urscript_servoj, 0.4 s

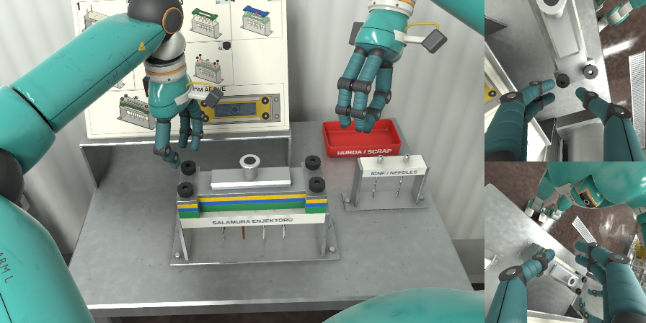R joints 103 70 -39 98 -42 107 135, 390 -152 316, -41 44 -80, -32 75 57, 31, tips 0 -25 146, 12 23 147, -12 23 147. L joints 121 48 -69 81 -78 102 -161, 545 82 223, 0 0 -100, -73 68 0, 31, tips 0 25 146, 12 -23 146, -12 -23 146. Torso joints 402. Base. Camera -24 165 692, 71 -24 -66, -36 -93 -5
servoj([1.7953, 1.2180, -0.6807, 1.7082, -0.7272, 1.8660, 2.3582]) # right
rq_move(193) # right
set_thumb([0.000, -0.025, 0.146]) # right
set_index([0.012, 0.023, 0.147]) # right
set_middle([-0.012, 0.023, 0.147]) # right
servoj([2.1170, 0.8449, -1.2024, 1.4164, -1.3663, 1.7825, -2.8162]) # left
rq_move(193) # left
set_thumb([0.000, 0.025, 0.146]) # left
set_index([0.012, -0.023, 0.146]) # left
set_middle([-0.012, -0.023, 0.146]) # left
set_torso([0.402])
set_base([0.000, 0.000, 0.0000])

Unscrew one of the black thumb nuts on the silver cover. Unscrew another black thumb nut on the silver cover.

servoj([2.0579, 1.1500, -1.0938, 1.9202, -1.1226, 1.7177, 2.7287]) # right
servoj([2.1141, 0.8442, -1.2035, 1.4173, -1.3671, 1.7803, -2.8157]) # left
set_thumb([0.000, 0.024, 0.146]) # left
set_index([0.012, -0.023, 0.147]) # left
set_middle([-0.012, -0.023, 0.147]) # left
set_torso([0.403])
